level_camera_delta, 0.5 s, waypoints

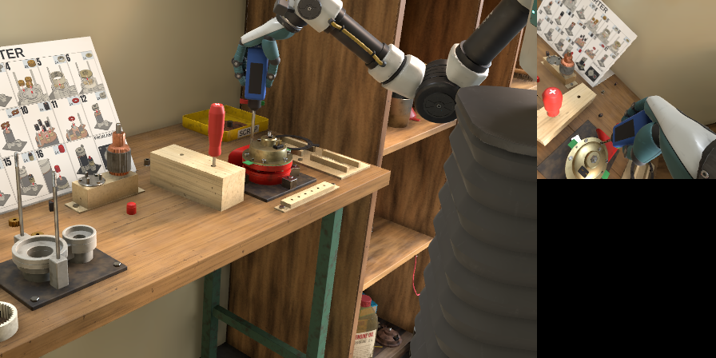R -1 351 1365, -1 100 -3, -88 0 47, 34, tips 0 24 122, 22 70 124, 6 77 125, -13 78 122, -28 72 109. Base. Camera 557, 3 38 92, 100 -7 0

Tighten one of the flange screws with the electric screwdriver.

R501507502499502498486t528536487i498491498m499488497r500493499l500500500 B500500500
